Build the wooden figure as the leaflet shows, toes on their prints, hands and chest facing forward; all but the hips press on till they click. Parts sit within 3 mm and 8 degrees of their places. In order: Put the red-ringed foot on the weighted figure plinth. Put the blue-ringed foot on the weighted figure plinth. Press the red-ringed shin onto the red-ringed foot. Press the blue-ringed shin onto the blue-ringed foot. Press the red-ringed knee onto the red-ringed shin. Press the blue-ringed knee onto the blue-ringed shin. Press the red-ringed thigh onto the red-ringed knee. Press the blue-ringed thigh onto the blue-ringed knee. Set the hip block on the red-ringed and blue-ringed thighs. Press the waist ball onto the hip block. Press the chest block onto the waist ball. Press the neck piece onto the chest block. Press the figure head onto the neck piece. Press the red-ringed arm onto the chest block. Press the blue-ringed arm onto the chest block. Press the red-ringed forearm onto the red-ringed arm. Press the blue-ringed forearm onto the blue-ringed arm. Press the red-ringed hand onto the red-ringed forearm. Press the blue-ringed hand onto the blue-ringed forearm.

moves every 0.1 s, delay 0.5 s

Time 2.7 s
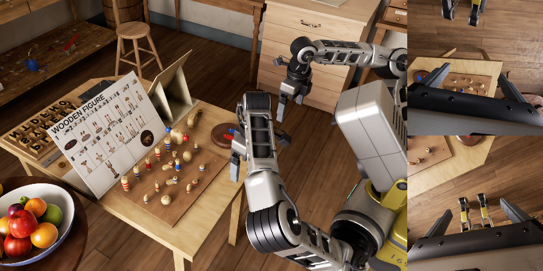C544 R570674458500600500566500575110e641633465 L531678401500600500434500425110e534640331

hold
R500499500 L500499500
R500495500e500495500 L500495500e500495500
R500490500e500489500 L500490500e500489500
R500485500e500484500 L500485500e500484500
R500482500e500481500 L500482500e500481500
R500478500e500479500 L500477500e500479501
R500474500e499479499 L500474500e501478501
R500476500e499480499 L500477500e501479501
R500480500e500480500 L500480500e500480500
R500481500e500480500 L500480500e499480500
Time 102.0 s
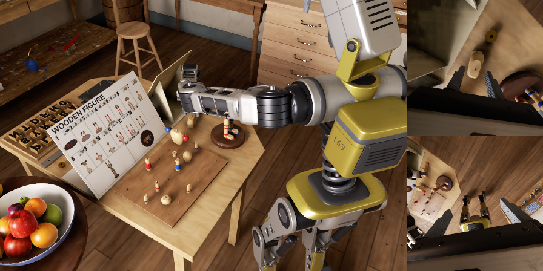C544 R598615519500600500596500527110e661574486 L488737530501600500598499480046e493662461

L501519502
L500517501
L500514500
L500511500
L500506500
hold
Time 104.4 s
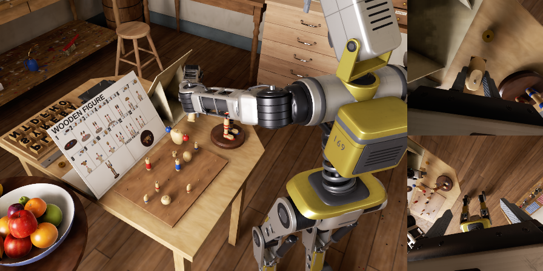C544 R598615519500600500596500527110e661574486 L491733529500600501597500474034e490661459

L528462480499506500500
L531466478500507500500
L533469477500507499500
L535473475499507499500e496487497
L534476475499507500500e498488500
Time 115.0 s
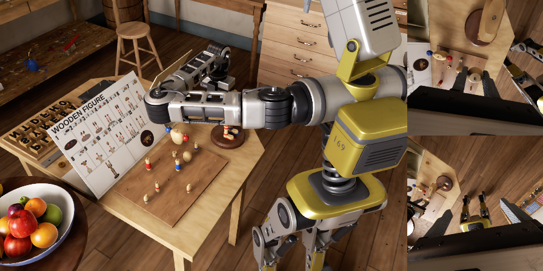C544 R598615519500600500596500527110e661574486 L515689491500600500585500448033e474644436

hold
L500500500
hold
hold
hold
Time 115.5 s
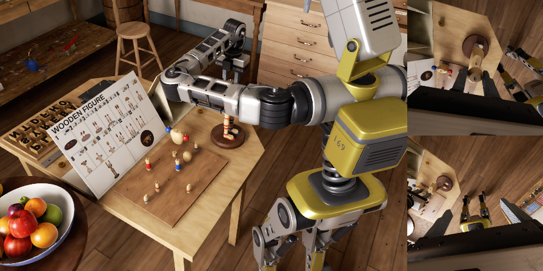C544 R598615519500600500596500527110e661575486 L527681507500600500585500448033e482642453

hold
L501509500
L501517500
L501518500
L500514501
L500508500
L500503500
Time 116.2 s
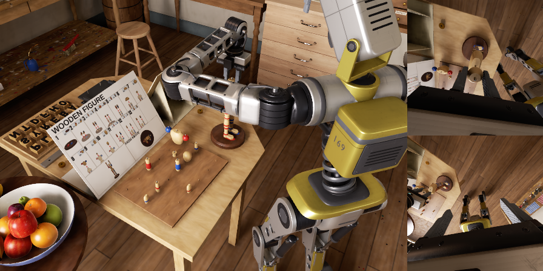C544 R598615519500600500596500527110e661575486 L527681507500600500585500448033e482643453

hold
hold
L500504500
L500508500
L500509500
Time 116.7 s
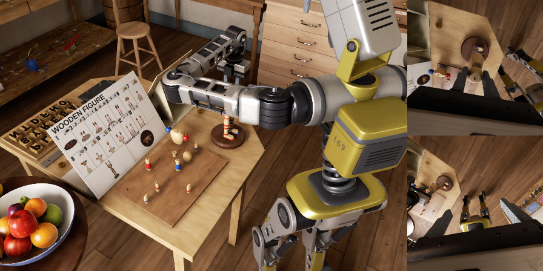C544 R598615519500600500596500527110e661575486 L527689507500600500585500448033e482646453

L500513499
hold
hold
L499508499
L500504499
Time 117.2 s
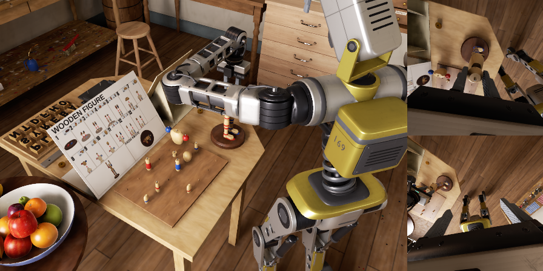C544 R599615519500600500596500527110e661574486 L527689508500600501585501448033e482646453

L500501500
L500498500
L500497499
hold
L500499500
hold
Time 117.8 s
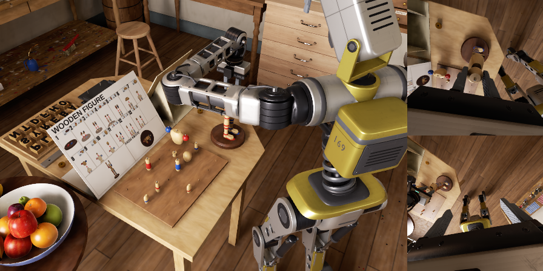C544 R598615519500600500596500527110e661575486 L527690508500600501585500448033e482646453

hold
L500501500
L500503500500500500512
hold
hold
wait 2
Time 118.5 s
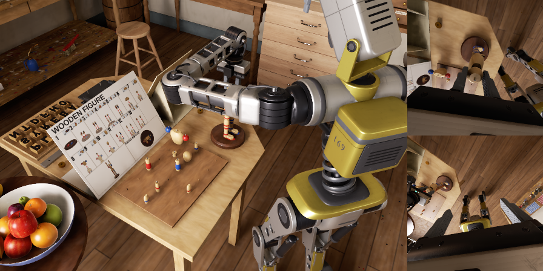C544 R598615519500600500596500527110e661575486 L527689507500600500585500448033e482646453

hold
L500488500
L499476500500499500500
L493473497500493500500
L486478493500486500500e493488490
L475489489500481500500e487491478
L466503486500480500503
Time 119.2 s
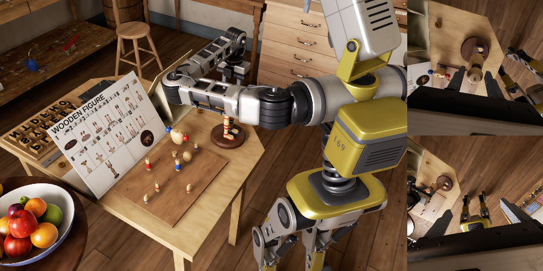C544 R598615519500600500596500527110e661575486 L527688507500600500585500448045e482646453

L462518487500481500500
L462529490500482500500
L465534493500475500500
L467535495500468500500
L467537496500465500500
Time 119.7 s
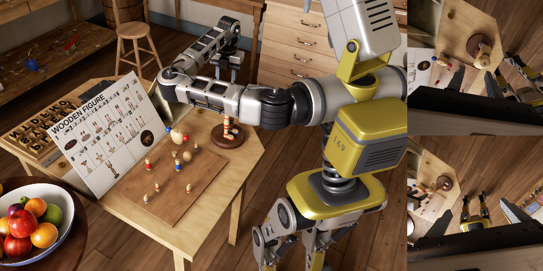C544 R598615519500600500596500527110e661575486 L517680503500600500596500472048e477641445

L466540496500465500500
L466542496500467500500
L466543497500469500500
L467543497500471501500
L468541497500473501500
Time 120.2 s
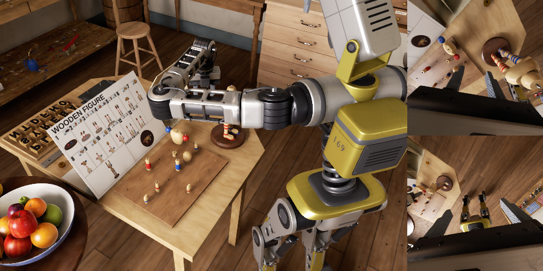C544 R598615519500600500596500527110e661575486 L497698499500600500597500523048e473646431

L475533498500478500500
L482524498500485500500
L491512499501492500500
hold
L500499500500500501500
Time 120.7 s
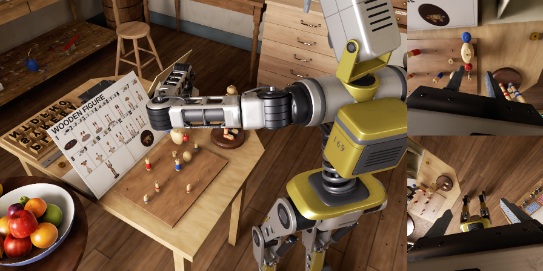C544 R598615519500600500596500527110e661575486 L479721497500600500568500573048e473651427

hold
hold
hold
L500510500
L499520501500501500500
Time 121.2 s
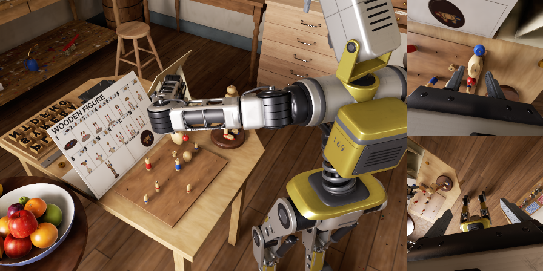C544 R598615519500600500596500527110e661575486 L474728496500600500556500583048e474653427

L499523501
L500521500
L501517499
L501513500
L500507500
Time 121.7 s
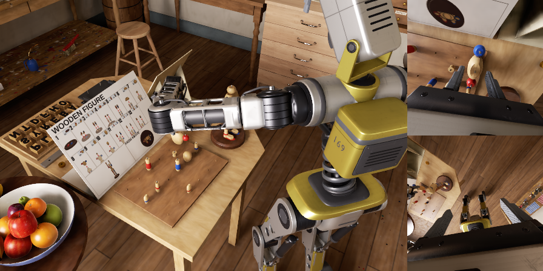C544 R598615519500600500596500527110e661575486 L474732496500600500557500582048e474655428

hold
hold
L500500500
hold
hold
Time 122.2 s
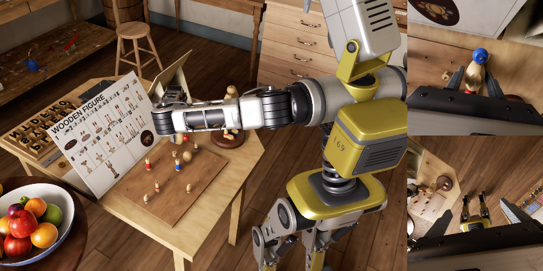C544 R598615519500600500596500527110e661575486 L474740496500600500557500582048e476658430

L500500500500500500460
L500500500500500500460
L500500500500500500463
hold
hold
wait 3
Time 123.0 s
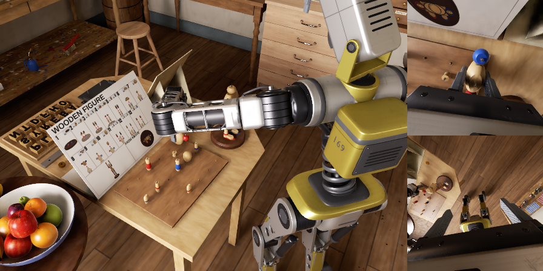C544 R598615519500600500596500527110e661575486 L474740496500600500557500582036e476658429

L500489500e498492499
L501477500500501500500
L505468499500507500500
L509465498500513499500
L510468499500516500500
L510475498500517500500
L512476498500518500500
L513474498499518500500
L514473498499517500500
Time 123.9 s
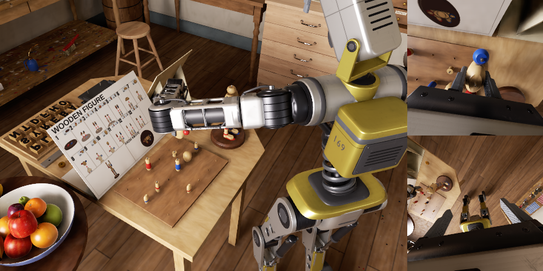C544 R598615519500600500596500527110e661575486 L476728496500600501565500576036e474653427

L515472498500517499500
L516472497500517499500
L517472498500517500500
L518472498500517500500
L519472499500517500500
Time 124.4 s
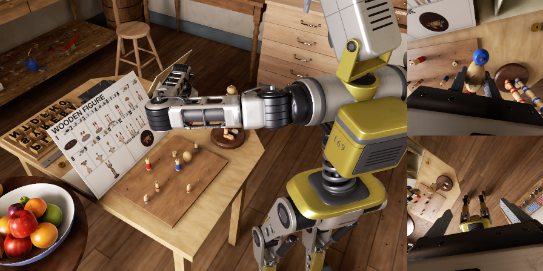C544 R598615519500600500596500527110e661575486 L483713495500600500587500550036e472648424

L520472499500517500500
L521473499499517500500
L521475500499517500500
L521476500500517500500
L521477500500518500500
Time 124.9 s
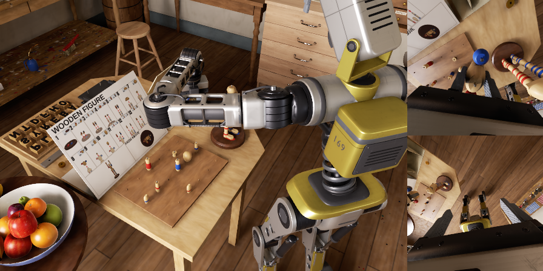C544 R598615519500600500596500527110e661575486 L492698494500600501598500519036e472645424

L521478501500518500500e502492513
L522479501500517499500
L522479501500517499500
L522480501500517500500
L522481502500516500500e506491519
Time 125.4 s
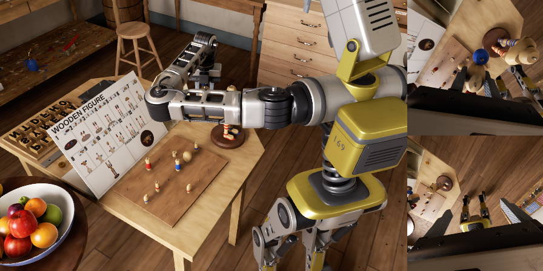C544 R598615519500600500596500527110e661574486 L504684494500600501599501486036e473642430

L519485502499513500500e504488515
L513489501500509500500e504490509
L507494500e502495504
L502498500500501500500
hold
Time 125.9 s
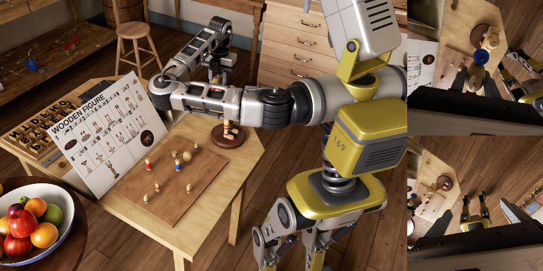C544 R598615519500600500596500527110e661574486 L516672495500600501589500455036e475638439

hold
hold
hold
hold
L505502508
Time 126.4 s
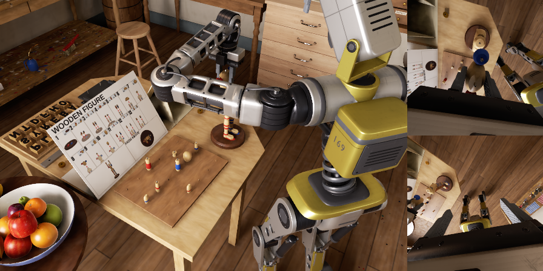C544 R598615519500600500596500527110e661575486 L520669495500600500585500447036e476635441

L510505516
L515507523500501500500e511495523
L516507525e512492523
L512506520
L508506512
L504506506
L501507502
L500507500
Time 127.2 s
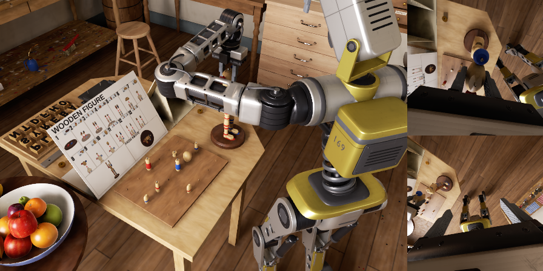C544 R598615519500600500596500527110e661574486 L525672504500600500585500447036e480634450

L500506500
L500504500
hold
hold
hold
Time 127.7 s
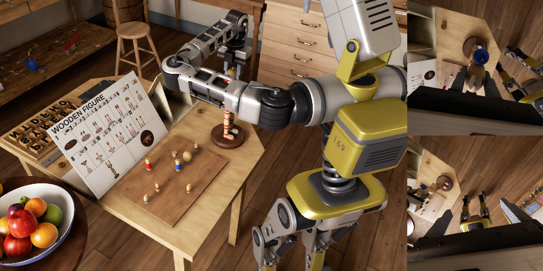C544 R598615519500600500596500527110e661575486 L527676507500600500585500447036e481635453

L500503500
L500507500
L500510500
L500512500
L499513500
hold
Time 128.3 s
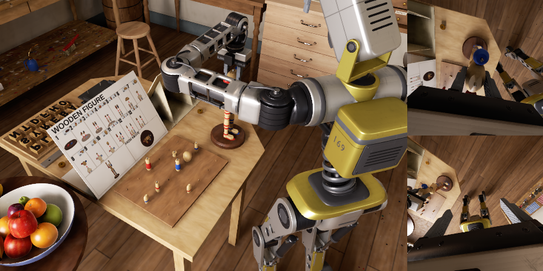C544 R598615519500600500596500527110e661575486 L527677507500600500585500447036e481636453

hold
hold
L499508500
L499504500
L500501500
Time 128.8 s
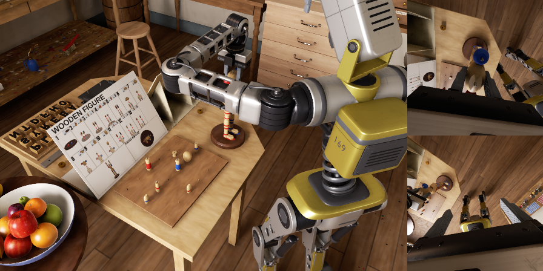C544 R599615518500600500596500527110e661575486 L527678507500600502585501447036e481636453

L500498500
L500497500
hold
hold
hold
L500501500
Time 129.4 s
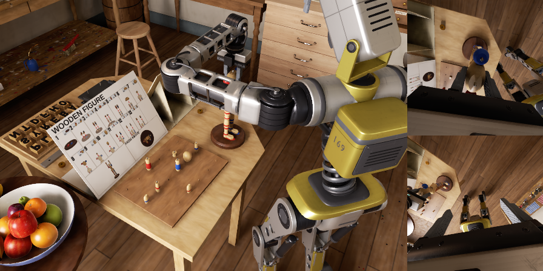C544 R598615519500600500596500527110e661575486 L527678507500600500585500447036e481636453

L500503500500500500511
hold
hold
hold
hold
hold
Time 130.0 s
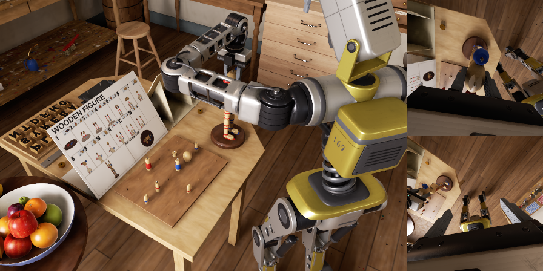C544 R598615519500600500596500527110e661575486 L527678507500600500585500447041e481636453

L500488499
L500475499
L499465500e501479500
L495462500e502472499
L484470499e498475491
L472484497500500500481e493485483
L460501495
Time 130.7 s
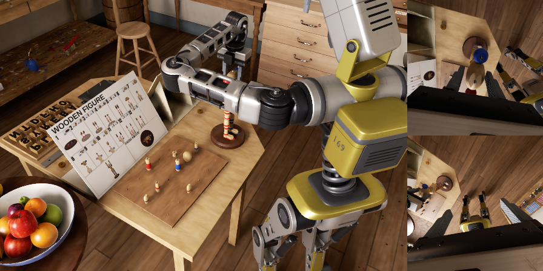C544 R598615519500600500596500527110e661575486 L527673507500600500585500447047e482634453

L455516494
L458530491
L463537488
L468541486
L472543485
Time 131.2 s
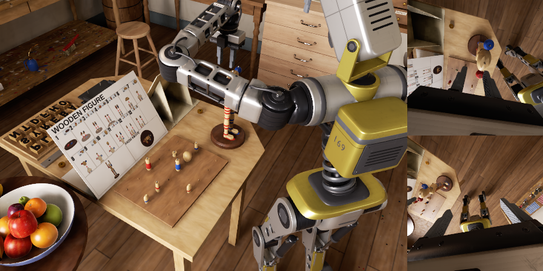C544 R598615519500600500596500527110e661575486 L516661506500600501585500447028e479625446

L476544484
L478545483
L479546482
L480546482
L481546482
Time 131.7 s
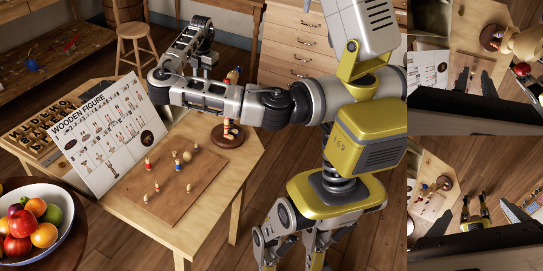C544 R598615519500600500596500527110e661575486 L495684498500600500585500447028e473634431

L481546482500499500500
L482547482
L482547482e500504493
L482546482
L482543484
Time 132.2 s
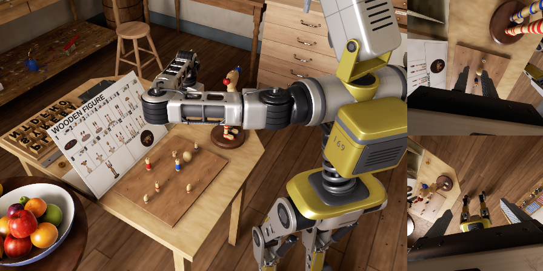C544 R598615519500600500596500527110e661575486 L484707490500600500585500447028e471640419

L486536487
L491526491
L496513495
L499504499
hold
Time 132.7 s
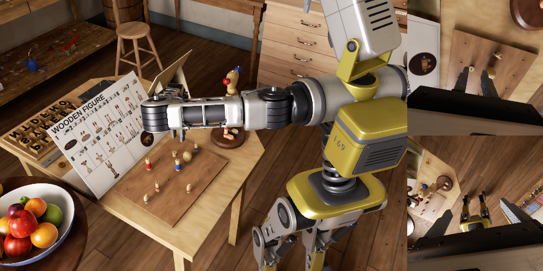C544 R598615519500600500596500527110e661574486 L474732480500600500585500447028e471644416

hold
hold
L501506501
L501513502
L500514501
L500511500
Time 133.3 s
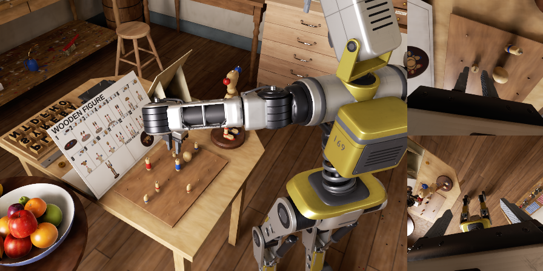C544 R598615519500600500596500527110e661574486 L472739477500600500585500447028e472646416

L500506500
hold
hold
L500500500
hold
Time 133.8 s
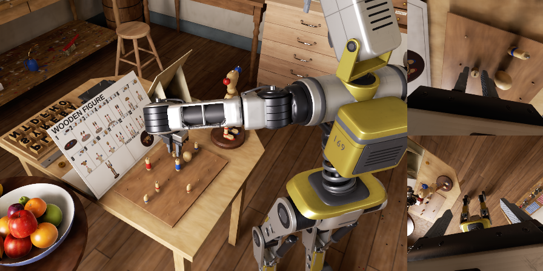C544 R598615519500600500596500527110e661574486 L472745478500600500585500447028e472648419

hold
L500500500500500500471
hold
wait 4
L500489500
L502477502
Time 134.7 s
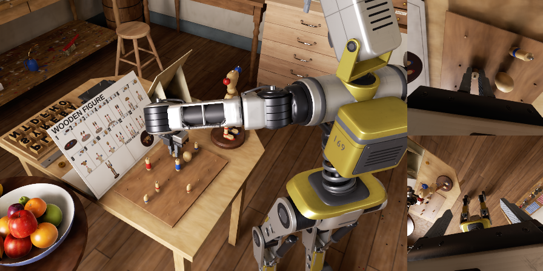C544 R598615519500600500596500527110e661574486 L472745478500600500585500447016e472648419

L507465506
L512459511
L516456515
L519456517
L520457518
L520458518
L520458518e500490516
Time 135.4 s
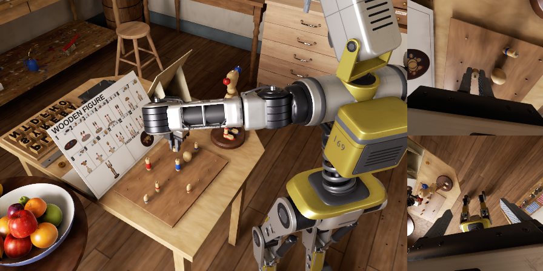C544 R598615519500600500596500527110e661574486 L474734480500600501585500447016e471644415

L521458519
L522458519
L522459517
L523459517
L524460517
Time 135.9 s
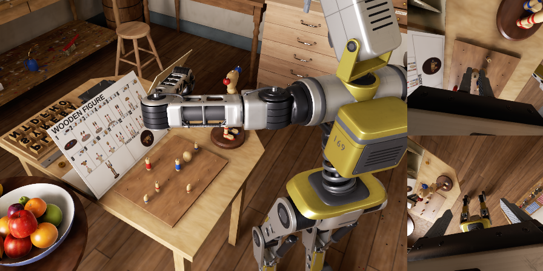C544 R598615519500600500596500527110e661575486 L485709489500600501585500447016e471640420

L527461516
L530462514
L532464513e511483528
L534466512e512481526
L538470509
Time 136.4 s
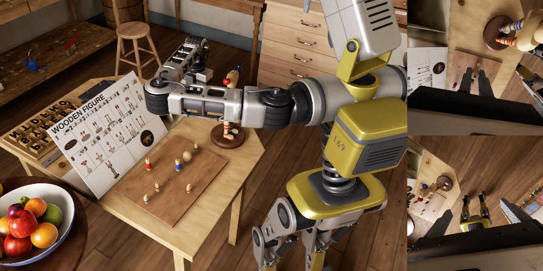C544 R598615519500600500596500527110e661575486 L497686499500600500585500447016e473635432

L539474506
L532481503
L523488501
L512495500
L504499500
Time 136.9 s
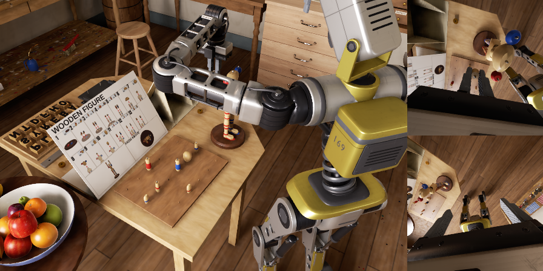C544 R598615519500600500596500527110e661575486 L514666506500600500585500447016e479626447

hold
hold
hold
hold
hold
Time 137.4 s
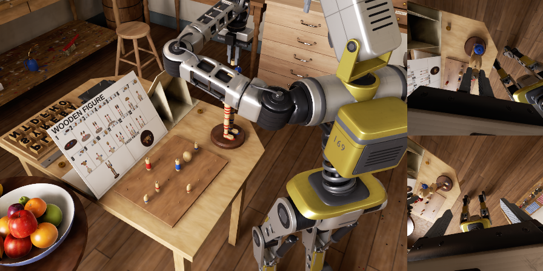C544 R598615519500600500596500527110e661575486 L527659508500600500585500448016e483623454

L499508500
L499516500
L500518499
L500514499
L500508500
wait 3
